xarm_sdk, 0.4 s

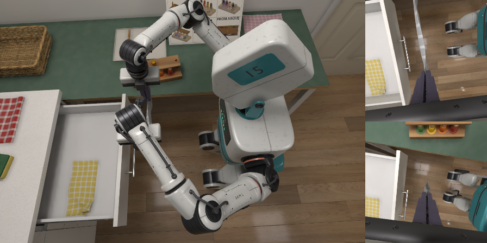R 445 -104 250, 0 0 -100, -100 0 0, 2. L 444 107 248, 0 0 -100, -100 -1 0, 2. Base. Camera 318 343 1002, -1 -40 -92, -100 6 -2
right.set_servo_cartesian([444.8, -104.0, 249.6, -179.9, 0.1, -89.9])
right.set_gripper_position(15)
left.set_servo_cartesian([443.9, 106.5, 247.9, 179.8, 0.0, -89.6])
left.set_gripper_position(16)
base.move(0.0, 0.0, 0.0)

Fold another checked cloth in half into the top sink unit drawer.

right.set_servo_cartesian([444.7, -104.7, 249.6, -179.8, 0.1, -89.8])
right.set_gripper_position(0)
left.set_servo_cartesian([444.3, 105.6, 248.1, 179.8, 0.1, -89.5])
left.set_gripper_position(0)
base.move(28.7, 0.0, 0.0)
